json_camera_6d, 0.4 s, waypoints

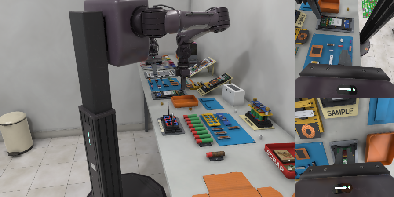R 208 -66 1408, 3 92 39, 10 38 -92, 11. L 48 -167 1565, 9 93 -34, -99 7 -8, 0. Base. Camera 1391, -3 -92 -39
{"right": {"position": [0.208, -0.066, 1.408], "rotation": [0.994, -0.070, 0.082, 0.103, 0.380, -0.919], "gripper": 0.011}, "left": {"position": [0.048, -0.167, 1.565], "rotation": [0.048, -0.350, -0.936, -0.994, 0.072, -0.078], "gripper": 0.000}, "base": [0.000, 0.000, 0.000]}

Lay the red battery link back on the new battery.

{"right": {"position": [0.177, -0.056, 1.410], "rotation": [0.994, -0.068, 0.083, 0.103, 0.382, -0.919], "gripper": 0.000}, "left": {"position": [0.048, -0.167, 1.565], "rotation": [0.049, -0.350, -0.936, -0.994, 0.072, -0.078], "gripper": 0.000}, "base": [0.000, 0.000, 0.000]}
